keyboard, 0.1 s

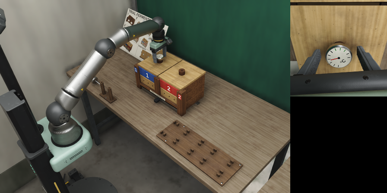R -2 1026 1499, 0 100 0, -68 0 -73, 74. Base. Camera 1234, -6 66 75, 100 9 0

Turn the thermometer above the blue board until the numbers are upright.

> x40
